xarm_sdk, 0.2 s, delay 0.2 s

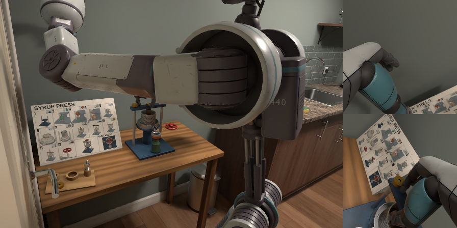R 606 -213 282, 0 0 -100, 91 41 0, 30, tips 21 23 153, 21 93 155, 9 54 93. L 861 46 619, 0 0 -100, -94 33 0, 119, tips 21 14 152, 30 -130 154, 6 -130 154. Base. Camera -184 685 705, 52 -77 -37, -80 -59 8
right.set_servo_cartesian([606.3, -213.0, 281.8, 179.7, 0.1, 114.1])
right.set_gripper_position(217)
right.move_thumb(21.4, 23.0, 153.1)
right.move_index(21.4, 93.4, 154.7)
right.move_middle(8.6, 54.3, 92.6)
left.set_servo_cartesian([860.7, 46.0, 618.8, 179.7, 0.2, -109.5])
left.set_gripper_position(850)
left.move_thumb(21.4, 13.5, 151.9)
left.move_index(29.9, -129.6, 153.6)
left.move_middle(5.8, -130.1, 154.5)
base.move(0.0, 0.0, 0.0)

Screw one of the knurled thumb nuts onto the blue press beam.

right.set_servo_cartesian([604.4, -205.8, 280.8, 180.0, 0.5, 114.6])
right.set_gripper_position(241)
right.move_thumb(21.4, 22.9, 153.2)
right.move_index(20.8, 100.1, 155.2)
right.move_middle(8.6, 54.3, 92.7)
left.set_servo_cartesian([861.4, 46.9, 618.1, 179.7, 0.2, -109.5])
left.move_thumb(21.3, 13.5, 151.9)
base.move(0.0, -0.2, 0.0)
